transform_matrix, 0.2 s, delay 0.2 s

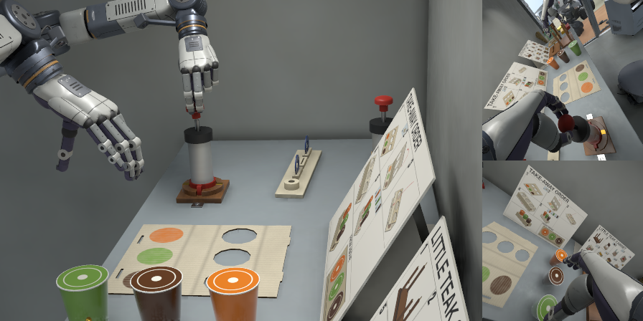R 447 58 251, 0 0 -100, 100 0 0, 96, tips 15 -12 123, 21 106 124, 4 106 125, -13 107 122, -28 104 102. L 417 542 200, 4 -1 -100, -39 92 -2, 30, tips 15 -24 124, 24 -68 125, 6 -68 125, -10 -42 56, -22 -41 51. Base. Camera 942 -838 614, -28 89 -35, 96 28 -7
right matrix: 0.000 1.000 0.000 0.447 1.000 0.000 0.000 0.058 0.000 0.000 -1.000 0.251; gripper: 0.096; thumb: 0.015 -0.012 0.123; index: 0.021 0.106 0.124; middle: 0.004 0.106 0.125; ring: -0.013 0.107 0.122; little: -0.028 0.104 0.102
left matrix: -0.920 -0.391 0.035 0.417 -0.392 0.920 -0.010 0.542 -0.029 -0.023 -0.999 0.200; gripper: 0.030; thumb: 0.015 -0.024 0.124; index: 0.024 -0.068 0.125; middle: 0.006 -0.068 0.125; ring: -0.010 -0.042 0.056; little: -0.022 -0.041 0.051
base: 0.000 0.000 0.000

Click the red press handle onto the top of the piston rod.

right matrix: 0.000 1.000 -0.001 0.447 1.000 0.000 0.000 0.059 0.000 -0.001 -1.000 0.251
left matrix: -0.920 -0.391 0.011 0.419 -0.391 0.920 0.002 0.542 -0.011 -0.002 -1.000 0.197; gripper: 0.013; thumb: 0.019 -0.059 0.111; index: 0.022 -0.050 0.119; middle: 0.005 -0.052 0.119; ring: -0.010 -0.042 0.057; little: -0.021 -0.041 0.052
